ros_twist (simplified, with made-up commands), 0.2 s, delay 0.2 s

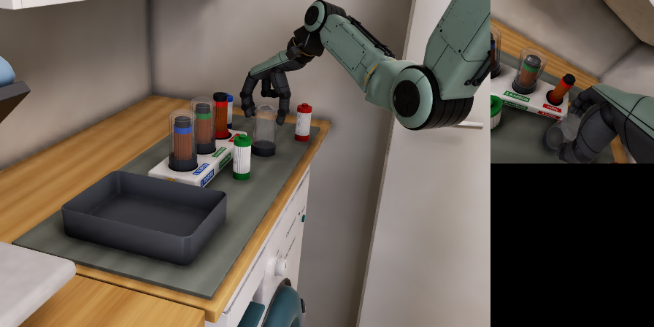R 654 -195 109, 0 0 -100, 100 5 0, 66, tips 19 14 148, 31 99 150, 8 99 150, -13 48 79. Camera -35 692 474, 59 -70 -41, -75 -66 4

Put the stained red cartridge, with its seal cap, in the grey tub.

twist: {linear: {x: -0.001, y: 0.000, z: 0.081}, angular: {x: 0.00, y: 0.00, z: 0.00}}
gripper: {position: 0.066}
thumb: {thumb_x: 0.000, thumb_y: 0.000, thumb_z: 0.000}
index: {index_x: 0.000, index_y: 0.000, index_z: 0.000}
middle: {middle_x: 0.000, middle_y: 0.000, middle_z: 0.000}
ring: {ring_x: 0.000, ring_y: 0.000, ring_z: 0.000}
